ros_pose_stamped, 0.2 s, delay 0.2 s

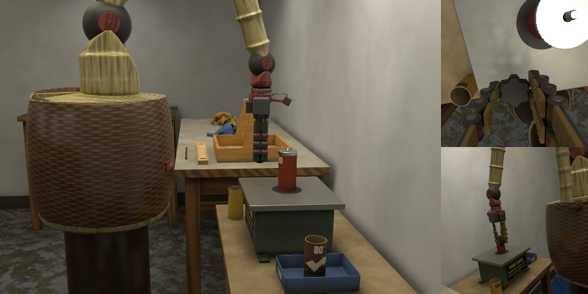R 421 240 273, 0 0 -100, 15 -99 0, 37. Base. Camera 596 -1128 574, -21 96 -20, 98 22 0
pose: {position: {x: 0.4206, y: 0.2404, z: 0.2731}, orientation: {x: -0.997, y: -0.075, z: 0.001, w: 0.002}}
gripper: {position: 0.0373}
base: {forward: 0.0000, left: 0.0000, turn_left: 0.000}

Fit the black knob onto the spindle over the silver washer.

pose: {position: {x: 0.4385, y: 0.2332, z: 0.3556}, orientation: {x: -0.997, y: -0.076, z: 0.004, w: 0.001}}
gripper: {position: 0.0288}
base: {forward: 0.0001, left: 0.0001, turn_left: 0.000}
